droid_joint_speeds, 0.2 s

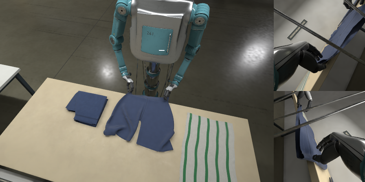R joints -10 22 -54 46 27 55 -31, 216 -171 848, 68 13 -72, 46 69 56, 27, tips 15 26 124, 21 68 125, 4 68 125. L joints -18 9 -27 45 11 52 -18, 223 159 848, 65 -8 -75, -66 43 -62, 25, tips 15 -27 124, 21 -68 125, 4 -66 125. Torso joints 590. Base. Camera 1018 78 1951, -59 -13 -80, -23 97 1

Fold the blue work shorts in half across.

[0.00, 0.00, 0.00, 0.00, 0.00, 0.00, 0.00, 0.68, 0.000, 0.010, 0.000, -0.001, -0.007, 0.000, 0.000, 0.000, 0.000, 0.00, 0.00, 0.00, 0.00, 0.00, 0.00, 0.00, 0.69, 0.001, -0.011, 0.000, 0.000, 0.007, 0.000, 0.000, 0.000, 0.000, 0.000, 0.000, 0.000, 0.00]
